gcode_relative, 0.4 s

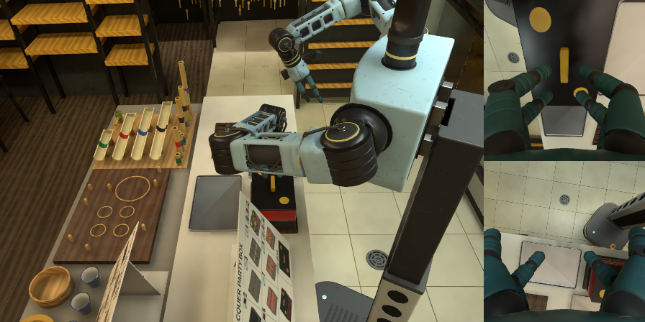R 359 -331 1143, -38 -28 -88, -60 80 0, 112, tips 18 -79 125, 19 80 124, -19 34 131, -19 -34 132. L 367 -60 990, -1 -1 -100, 89 46 -2, 30, tips 19 23 131, 19 -23 131, -19 -23 131, -19 23 131. Base. Camera -41 781 1898, 39 -62 -68, -87 -49 -5

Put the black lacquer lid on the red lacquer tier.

T2 G91 G1 X-0.5 Y0.5 Z39.7 A0.0 B0.0 C0.0 S30.6
